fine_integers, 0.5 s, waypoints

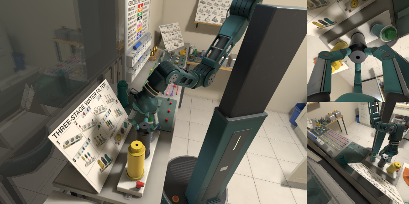R -112 487 200, 0 0 -100, 4 -100 0, 40, tips 0 -29 152, 24 14 153, -25 14 153. Base. Camera -634 664 697, 77 -30 -56, -31 -95 9
-11225,48713,19993,31404,627,-34,4035,0,-2889,15199,2412,1393,15250,-2484,1434,15254,0,0,0

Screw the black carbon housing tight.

-11225,48713,19993,28274,-13525,-20,1862,0,-37,13758,-985,-579,13007,1004,-575,12953,-60,0,7
